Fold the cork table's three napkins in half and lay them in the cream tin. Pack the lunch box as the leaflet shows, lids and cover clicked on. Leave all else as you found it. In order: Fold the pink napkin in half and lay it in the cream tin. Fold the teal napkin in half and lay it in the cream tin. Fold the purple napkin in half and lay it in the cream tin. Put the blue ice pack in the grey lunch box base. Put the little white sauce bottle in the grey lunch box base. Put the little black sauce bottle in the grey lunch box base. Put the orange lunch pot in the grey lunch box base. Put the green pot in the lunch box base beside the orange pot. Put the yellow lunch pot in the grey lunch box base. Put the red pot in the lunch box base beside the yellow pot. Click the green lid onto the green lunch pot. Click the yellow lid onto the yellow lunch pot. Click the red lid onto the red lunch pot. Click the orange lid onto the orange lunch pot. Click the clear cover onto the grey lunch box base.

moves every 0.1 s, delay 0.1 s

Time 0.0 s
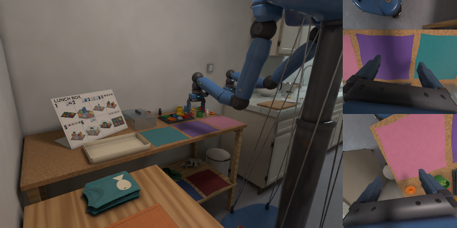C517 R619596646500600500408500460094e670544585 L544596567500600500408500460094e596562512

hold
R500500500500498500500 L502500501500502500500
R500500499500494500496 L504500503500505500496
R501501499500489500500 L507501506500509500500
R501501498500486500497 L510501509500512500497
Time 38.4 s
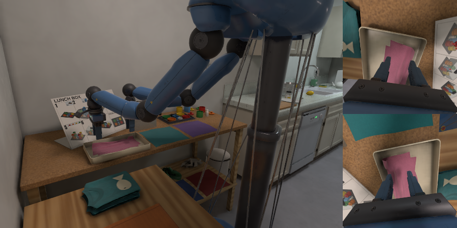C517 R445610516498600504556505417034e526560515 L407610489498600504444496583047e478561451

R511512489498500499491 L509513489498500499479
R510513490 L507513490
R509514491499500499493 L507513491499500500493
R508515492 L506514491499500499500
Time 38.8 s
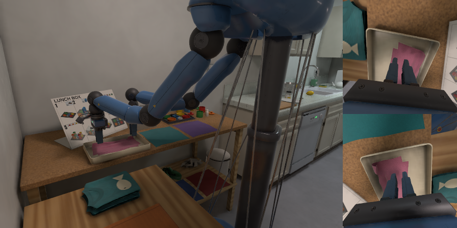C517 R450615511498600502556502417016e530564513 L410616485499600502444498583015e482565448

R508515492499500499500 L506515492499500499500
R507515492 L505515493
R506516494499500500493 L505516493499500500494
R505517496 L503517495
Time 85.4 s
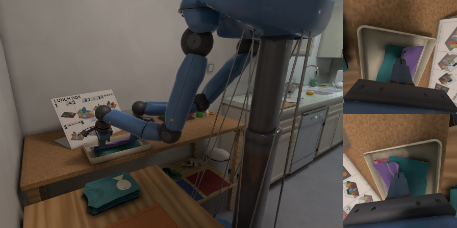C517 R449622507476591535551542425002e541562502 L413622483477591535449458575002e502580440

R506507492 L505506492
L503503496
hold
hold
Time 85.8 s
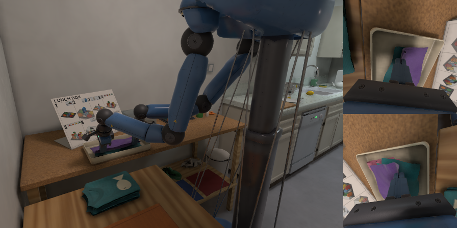C517 R452625504476591535551542425002e543564500 L415624480477591534449458575002e505581439

R500500500500500500510 L500500501500500500510
R500499500500500500508 L500499500501500500508
hold
L500499500
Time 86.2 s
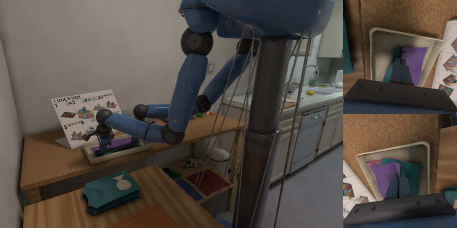C517 R451624505476591535551542425012e543564500 L415624480477591535449458575002e505581439

hold
hold
R500500500500500500511 L500500500500500500511
R501499499 L500499500
R501497499500500500513 L501497499500500501513
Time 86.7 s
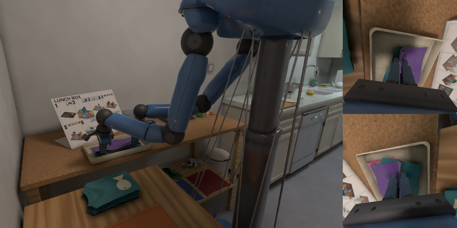C517 R451624505476591535551542425010e543564500 L415624480477591535449458575010e505581439

R501496498 L501495498
R501494498 L502494498499500500500
R502490497498500499500 L503490497498500498500
R503485496496500497510 L503486497496500497510
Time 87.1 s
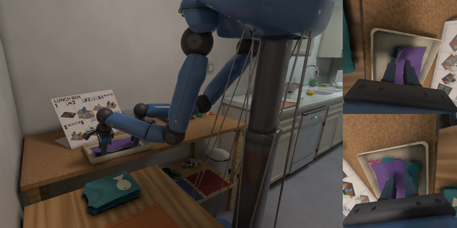C517 R452623504476591535551542425023e544564500 L415623479476591535449458575023e506581438

R503481500493500495500 L502482500493500496500
R502480504490500494514 L502480504490500493514
R501480509488500492500 L501479509488500492500
R500481513488500491500 L500481512488500492500
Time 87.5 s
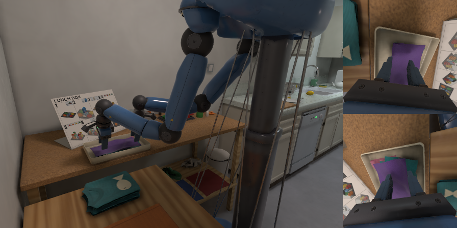C517 R453615504482595525553531421047e542563502 L416615479483595525447469579046e500579441

R499483513490500493500 L500484513490500493500
R500489511493500496500 L500488511493500495500
R501494506497500498500 L501494506
hold
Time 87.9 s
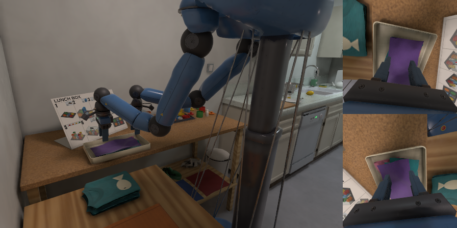C517 R453608509493599510556513418047e537559508 L416608484492599511444487582047e491575448

L501499499
L500499499500500500500
hold
hold
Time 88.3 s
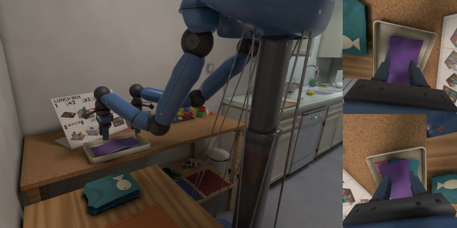C517 R453608509493599510556512418047e536559508 L417607485493599510444488582047e490575448

R506499511498503501500 L500500494500499500500
R513497522497506503500 L499500487500498500500
R520497531496508505500 L499500481500497500500
R524496538495510506497 L498499478500496500500
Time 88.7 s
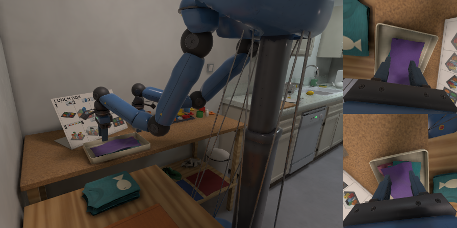C517 R455607514491599508551511415047e539562511 L416608482493599510443488581047e491575447

R526496541494511505500 L498499477500496500500
R527496541494511505500 L497500477500496500500
R527496540494510506500 L497501477500496500500
R528495539494510506500 L498501478499496500500
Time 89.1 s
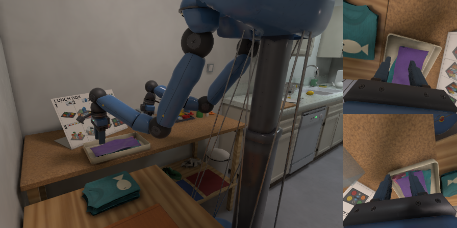C517 R466605532483599501536507407044e552570519 L415608472492599510438488578047e492576444

R529495538495511505500 L498500479499496500500
R530495537495511505500 L498499480500496500500
R531495537497512505497 L498499482500496500500
R532495537499514503500 L498500483500497500500
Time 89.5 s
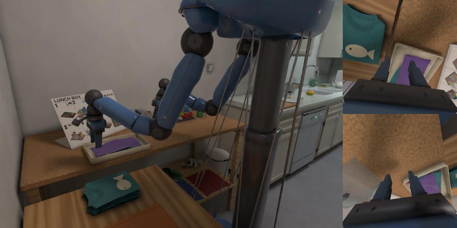C517 R479603549474597496520501402044e564575525 L414608462492599509433488574047e492577441

R533494537500514502500 L498500482500497500500
R533493538501514503500 L498500482
R533494538501515503500 L499500483500498500500
R534494538501515502500 L499500484500497500500
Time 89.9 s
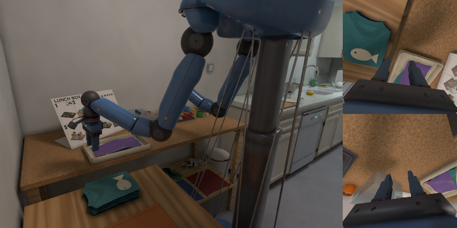C517 R494600566469595501499501400041e574578527 L413608455491599509430488571047e493577438

R535493538501515502500 L498500484499497500500
R536493537501514502500 L498500485499498500500
R537494536501514502497 L498500486500498500500
R538494535501515502500 L499500487500498500500
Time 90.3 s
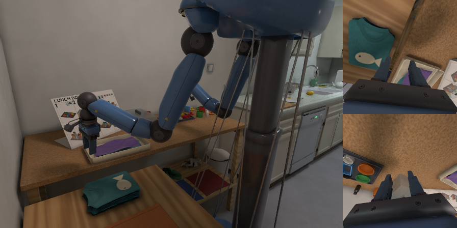C517 R509597583466594509476501403041e580579529 L413608447491599508428488568047e493577436

R539494532501515502500 L499500488500498500500
R540495530500515502500 L499500489500497500500
R541496527500515502500 L499500490
R543496525501514502500 L499499492500498500500
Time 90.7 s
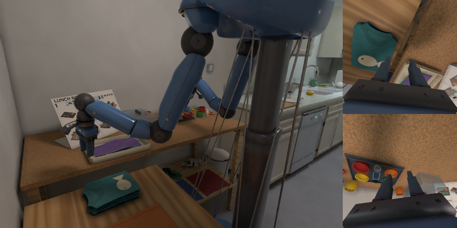C517 R526595598466592518455500411038e586580530 L412608442491599508425488565047e493577435

R544497523501514501500 L499499493
R545498521500513500500 L499500494500499500500
R545498520500512499500 L500500494
R545498520500513499500 L500500494499499500500
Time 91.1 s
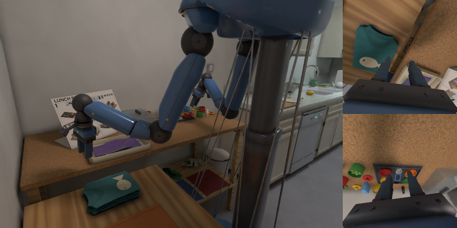C517 R546594608468591525437499422038e591581530 L412608439491599508424488564047e492577434

R546498521500513499500 L500500495
R546498521500513499497 L499500495500499500500
R546498521500513499497 L499499495
R546498521500513499500 L500499495
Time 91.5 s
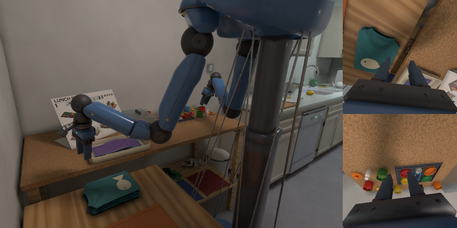C517 R566593618474592530423499436038e594580533 L411608436491599507423488563047e492577433

R547498521499513500500 L500500495500499501500
R547498520499512500500 L499500496
R547498520500512499500 L500500496500499500500
R547499520500513499500 L500500496
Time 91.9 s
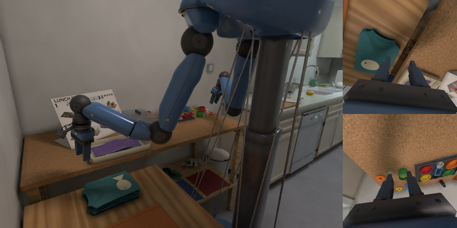C517 R587592627480592534412498452035e598579539 L411608434490599507422488562047e492577433

R547499520500513499500 L500500497
R547498520500513499500 L499499498
R547498520500513499500 L500499498500499500500
R548499520500513499500 L500500498
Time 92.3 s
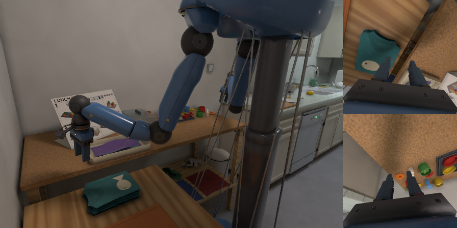C517 R608592636488592536404499471035e604576546 L411608433490599507422488561047e492577432

R548500520500513500500 L500500498500499500500
R547499519500512500500
R537499515500510499500
R524499510500507499500 L500500499
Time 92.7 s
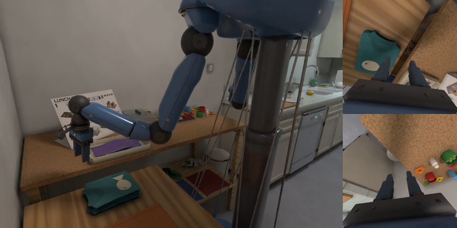C517 R629591646495593537401499490035e611571555 L411608432490599507421488560047e492577432

R512499505
hold
L500500500
hold
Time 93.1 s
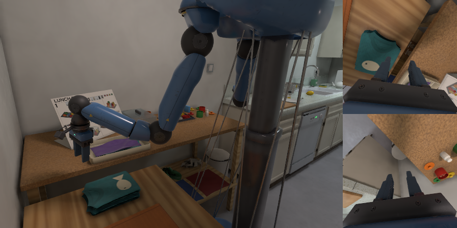C517 R636591648498593538400500496035e613569557 L411608432490599507421488560047e492577432

R500500500
hold
B499499503
B497495510
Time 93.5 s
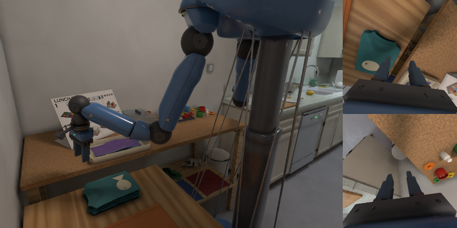C517 R636591649498593538400500496035e613569557 L411608432490599507421488560047e492577432

B494488519
B491481529
B488476539
B486471547
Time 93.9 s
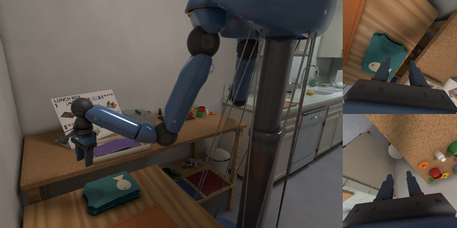C517 R628591654496593538401500489035e613569561 L419609423490599507417488554047e499577429

B484466554
B483462560
R500500501 B481460566
B481458569
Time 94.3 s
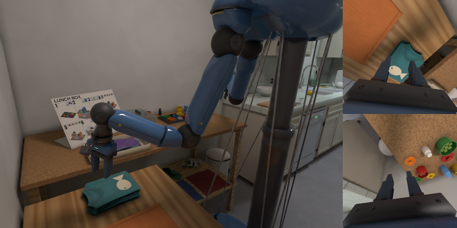C517 R610591668489593536404500472035e610569572 L444608403489599505409488539047e520577423

B481456571
B480456571
B480457570
B481459567
